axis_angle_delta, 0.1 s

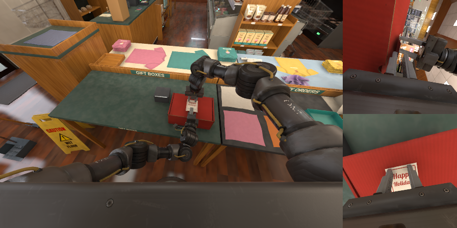R 667 -147 928, 17 -3 -98, -18 -98 0, 35. L 570 -129 933, 97 -18 -14, 14 -2 99, 14. Base. Head 0 54. Camera 123 0 1521, 58 0 -81, 0 -100 0

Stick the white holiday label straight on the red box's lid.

right position: 0.0 0.0 -0.1; rotation: -0.95 0.30 -0.01 0.1
left position: -1.2 0.2 0.2
base: 0.0 0.0 0.0
head: -0.1 -0.1
